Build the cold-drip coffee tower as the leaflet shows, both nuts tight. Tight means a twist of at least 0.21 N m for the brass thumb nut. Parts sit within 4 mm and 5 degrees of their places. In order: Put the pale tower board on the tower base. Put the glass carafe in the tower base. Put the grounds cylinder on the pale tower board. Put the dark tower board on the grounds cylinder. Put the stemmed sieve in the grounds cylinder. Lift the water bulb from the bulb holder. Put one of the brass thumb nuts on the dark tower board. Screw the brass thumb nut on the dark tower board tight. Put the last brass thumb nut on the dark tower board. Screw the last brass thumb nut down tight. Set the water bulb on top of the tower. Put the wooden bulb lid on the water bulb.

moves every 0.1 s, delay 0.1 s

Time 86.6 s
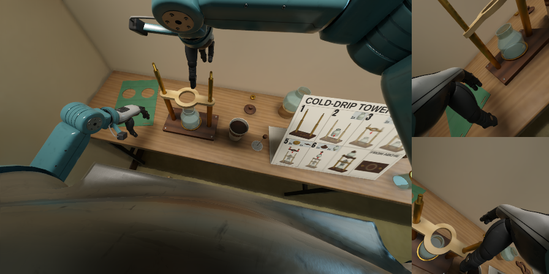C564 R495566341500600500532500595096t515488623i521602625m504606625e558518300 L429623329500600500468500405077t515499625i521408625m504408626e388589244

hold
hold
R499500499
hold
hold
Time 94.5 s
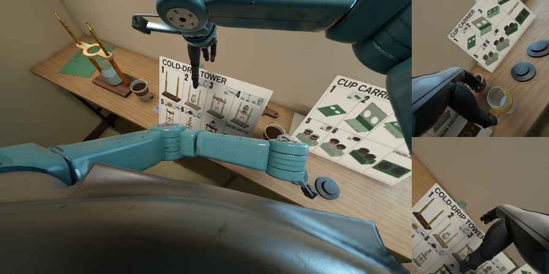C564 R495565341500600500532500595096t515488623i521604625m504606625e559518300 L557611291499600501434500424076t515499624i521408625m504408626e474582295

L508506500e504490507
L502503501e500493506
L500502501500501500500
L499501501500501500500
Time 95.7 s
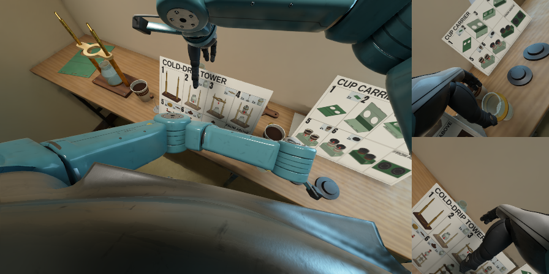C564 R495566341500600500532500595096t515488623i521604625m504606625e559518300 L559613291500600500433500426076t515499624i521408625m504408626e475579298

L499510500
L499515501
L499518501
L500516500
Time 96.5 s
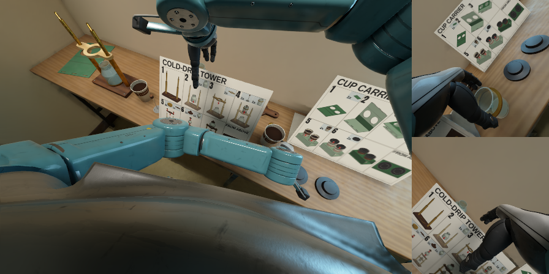C564 R495566341500600500532500595096t515488623i521604625m504606625e559518300 L559623291500600500433500426082t515502624i521405625m504405626e473583296

L500504500
L500502500
hold
hold
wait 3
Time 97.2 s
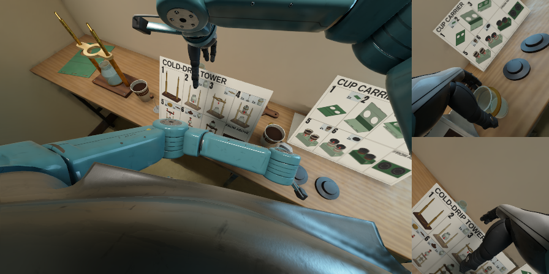C564 R495566341500600500532500595096t515488623i521604625m504606625e559518300 L559624291500600500433500426082t515502624i521405625m504405626e473583295

hold
Lt501497500i500503500m500503500
Lt501495500i500505500m500504500
Li500505500m500504500
Lt500496500i500505500m500505500
Lt500496500i500505500m500505500
Lt500496500i500505500m500505500
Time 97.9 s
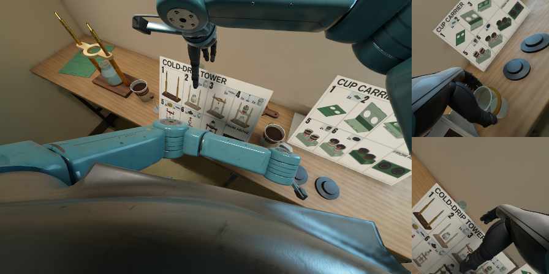C564 R495566341500600500532500595096t515488623i521604625m504606625e559518300 L559624291500600500433500426070t515496624i521412625m504411626e473583295

Lt500496500i500505500m500505500
Lt500496500i500505500m500505500
Lt500496500i500505500m500505500
Lt500496500i500505500m500505500
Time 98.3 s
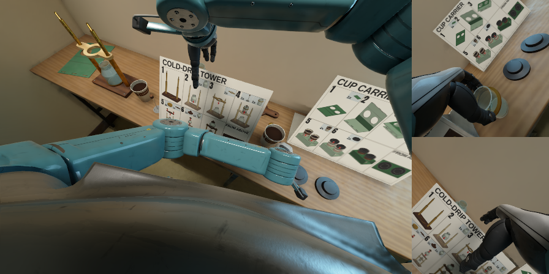C564 R495566341500600500532500595096t515488623i521604625m504606625e559518300 L559624291500600500433500426059t515491624i521418625m504417626e473583295

Lt500496500i500505500m500506500
Lt500501500i500499500m500506500
Lt500496500i500502500m500501500
Lt500488499i500506499m500502499
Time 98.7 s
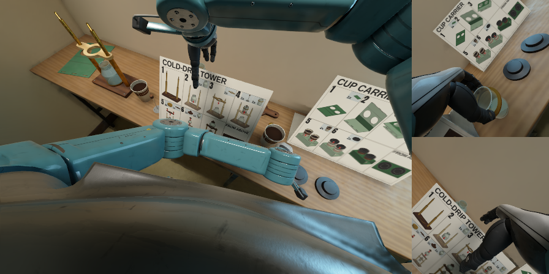C564 R495566341500600500532500595096t515488623i521604625m504606625e559518300 L559624291500600500433500426055t515491625i521420625m504422626e473583295

Lt501480498i500512499m500504498
Li500512498m501506498
Lt501480497i500513498m501508498
Li499513498
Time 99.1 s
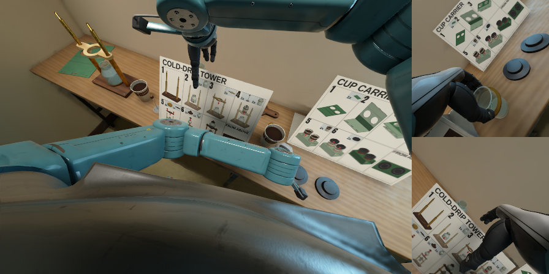C564 R495566341500600500532500595096t515488623i521604625m504606625e559518300 L559624291500600500433500426052t515488624i521421625m504421625e473583295

hold
hold
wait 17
R509495498500499500500 L500494500
R521491496500498500500 L500488500
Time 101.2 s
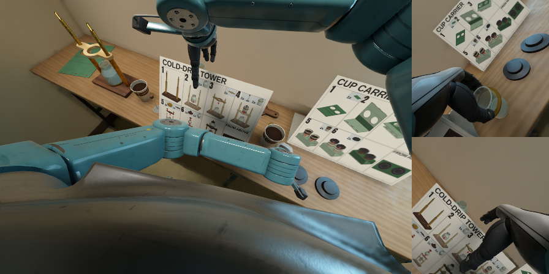C564 R496565341500600500531500595096t515488623i521604625m504606625e560518300 L559624291500600500433500426052t515488624i521421625m504421625e473583295

R536494494500497500500 L499482500
R546500493500496500500 L496478501e500492508
R552506494500496500500 L485474504e493490516
R555510494499496500500 L474473506e484486525
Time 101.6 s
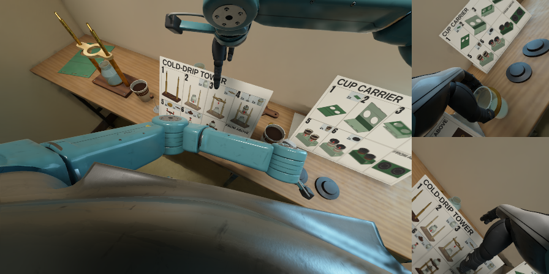C564 R514564338500600501526499596096t515488623i521604625m504606625e579518297 L556615291500600500433500426052t515488624i521421625m504421625e472580299

R556514496499495500500 L463475509e475482531
R555516498499495499500 L458476510e469478532
R554519499499496499500 L455478510e466475531
R553521501500496500500 L454479510e464479526
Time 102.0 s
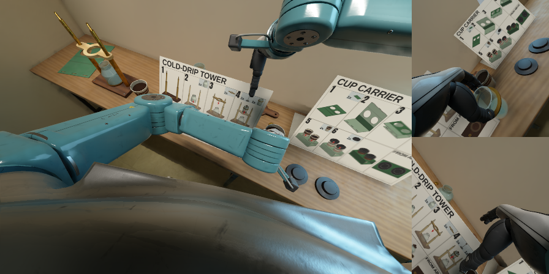C564 R537571337500600500520500598096t515488623i521604625m504606625e601524286 L540605295501600500433501426052t515488624i521421625m504421625e460572312

R553525504500495500500 L456481510e464486518
R548525506500495500500 L471487507e475493510
R530516504 L488494503
R512506501
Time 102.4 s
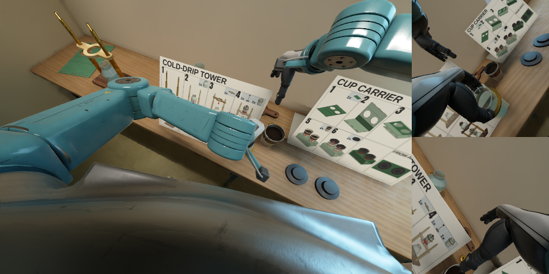C564 R556580338500600500514500599096t515488623i521604625m504606625e614530273 L528599298500600500433500426052t515488624i521421625m504421625e449568317

hold
hold
R499500500 L500500500
hold
hold
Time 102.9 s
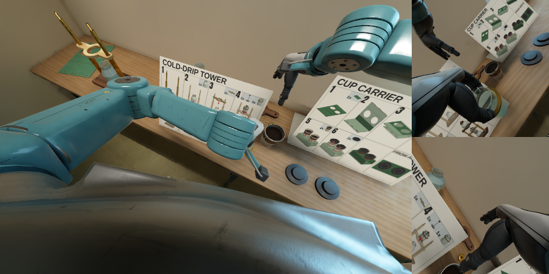C564 R556580338500600500514500599096t515488623i521604625m504606625e615530273 L528599298500600500433500426052t515488624i521421625m504421625e450568317

R499500501
hold
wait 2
Lt502480497m500508499
hold
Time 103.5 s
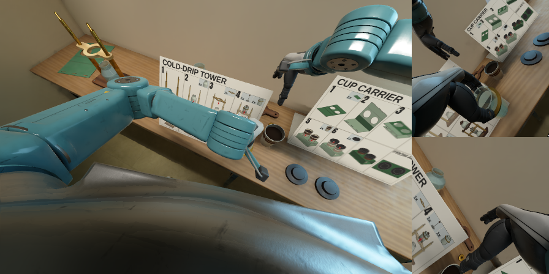C564 R556580339500600500514500599096t515488623i521604625m504606625e614530273 L528599298500600500433500426052t515488624i521421625m504421625e450568317

hold
hold
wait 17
Lt500480497i500513498
hold
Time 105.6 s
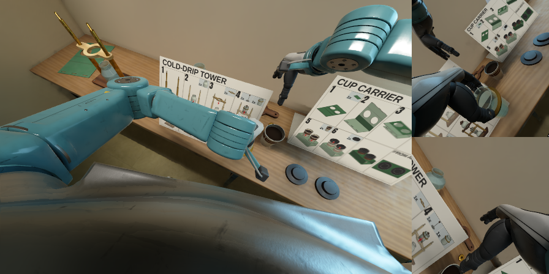C564 R556580338500600500514500599096t515488623i521604625m504606625e614530273 L528599298500600500433500426052t516488624i521422625m504421626e450568317

hold
hold
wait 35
Lt502480497i499513498
hold
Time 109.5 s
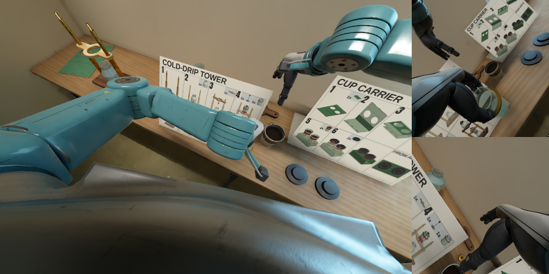C564 R556580338500600500514500599096t515488623i521604625m504606625e614530273 L528599298500600500433500426052t516488624i522422625m504421626e450568317

hold
hold
hold
R508507503500498500500
R517514508500497500500
